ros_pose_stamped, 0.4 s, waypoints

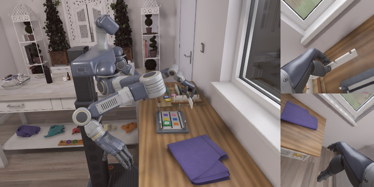R 140 -527 200, 0 0 -100, 96 -27 0, 96, tips 15 -12 123, 21 106 124, 4 106 125, -13 107 122, -28 104 102. L 596 155 155, 4 0 -100, -100 2 -4, 1, tips 15 -39 124, 24 -54 126, 6 -55 125, -10 -42 56, -22 -42 51. Base. Camera 266 -1129 755, -2 92 -40, 100 0 -5
right_pose: {position: {x: 0.1402, y: -0.5266, z: 0.1999}, orientation: {x: -0.796, y: -0.606, z: -0.001, w: 0.000}}
right_gripper: {position: 0.0960}
right_thumb: {thumb_x: 0.0150, thumb_y: -0.0120, thumb_z: 0.1231}
right_index: {index_x: 0.0211, index_y: 0.1057, index_z: 0.1242}
right_middle: {middle_x: 0.0040, middle_y: 0.1063, middle_z: 0.1253}
right_ring: {ring_x: -0.0125, ring_y: 0.1067, ring_z: 0.1216}
right_little: {little_x: -0.0281, little_y: 0.1044, little_z: 0.1022}
left_pose: {position: {x: 0.5957, y: 0.1553, z: 0.1554}, orientation: {x: -0.700, y: 0.714, z: -0.012, w: 0.013}}
left_gripper: {position: 0.0006}
left_thumb: {thumb_x: 0.0146, thumb_y: -0.0391, thumb_z: 0.1242}
left_index: {index_x: 0.0235, index_y: -0.0542, index_z: 0.1255}
left_middle: {middle_x: 0.0060, middle_y: -0.0551, middle_z: 0.1253}
left_ring: {ring_x: -0.0099, ring_y: -0.0422, ring_z: 0.0561}
left_little: {little_x: -0.0217, little_y: -0.0415, little_z: 0.0510}
base: {forward: 0.0000, left: 0.0000, turn_left: 0.000}

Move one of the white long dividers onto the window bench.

right_pose: {position: {x: 0.1401, y: -0.5271, z: 0.1994}, orientation: {x: -0.796, y: -0.606, z: -0.001, w: 0.001}}
left_pose: {position: {x: 0.6387, y: 0.0923, z: 0.0995}, orientation: {x: -0.698, y: 0.716, z: -0.021, w: 0.021}}
left_gripper: {position: 0.0000}
left_thumb: {thumb_x: 0.0174, thumb_y: -0.0604, thumb_z: 0.1156}
left_index: {index_x: 0.0213, index_y: -0.0425, index_z: 0.1210}
left_middle: {middle_x: 0.0054, middle_y: -0.0452, middle_z: 0.1203}
left_ring: {ring_x: -0.0104, ring_y: -0.0417, ring_z: 0.0567}
left_little: {little_x: -0.0211, little_y: -0.0407, little_z: 0.0516}
base: {forward: 0.0000, left: -0.0001, turn_left: 0.000}
